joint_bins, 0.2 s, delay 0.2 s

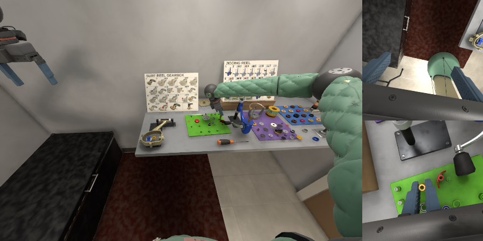R joints 95 41 -115 92 -104 93 -34, 821 -348 869, -3 -50 -87, -100 7 0, 11. L joints 128 76 -107 113 106 -105 37, 603 498 1233, 0 0 -100, 0 -100 0, 110. Torso joints 657. Base. Head -4 41. Camera 129 -4 1427, 75 -5 -66, -7 -100 0

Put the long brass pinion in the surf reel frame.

130 136 138 136 138 121 125 0 128 128 128 128 128 128 128 255 128 128 128 128 128 128
